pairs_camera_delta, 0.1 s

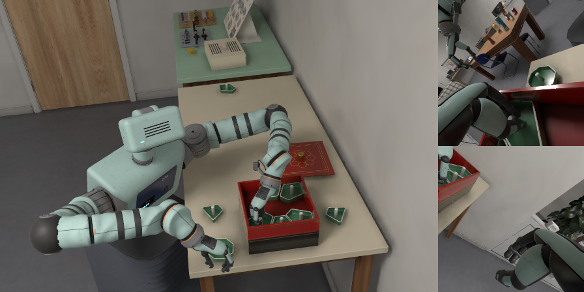R -3 318 1201, 8 82 57, 98 5 -21, 22, tips 13 22 104, 17 56 105, 4 56 105. L 127 231 1431, 7 84 54, 57 -48 67, 4, tips 13 -29 104, 18 -43 104, 3 -48 105. Base. Camera 1924, -7 -82 -57

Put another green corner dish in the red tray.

R: position x=+0 y=-1 z=+0 rotation rx=+0.0 ry=+0.0 rz=+0.0 grip=-1 thumb thumb_x=+0 thumb_y=+0 thumb_z=+0 | L: position x=+0 y=+1 z=+0 rotation rx=-0.1 ry=+0.0 rz=+0.0 grip=-2 thumb thumb_x=+1 thumb_y=+0 thumb_z=+0 index index_x=+0 index_y=+0 index_z=+1 middle middle_x=+0 middle_y=+1 middle_z=+0 | base forward=+0 left=+0 turn_left=+0.0
